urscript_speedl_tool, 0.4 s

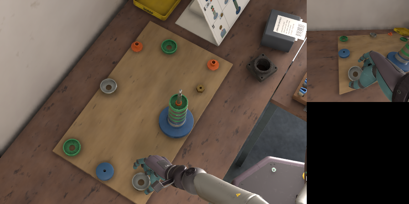R -24 1443 395, -45 87 -21, -42 0 91, 50, tips 15 2 125, 15 91 126, 7 43 75, -10 40 66, -22 39 60. Camera 1500, 1 91 42, 100 -1 0

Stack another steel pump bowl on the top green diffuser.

speedl(in_tool([-0.023, -0.002, 0.039, 0.00, 0.00, 0.00]), a=5)
rq_move(134)
set_thumb([0.000, 0.007, 0.000])
set_index([0.000, -0.010, 0.000])
set_middle([0.000, 0.000, 0.000])
set_ring([0.000, 0.000, 0.000])
set_little([0.000, 0.000, 0.000])
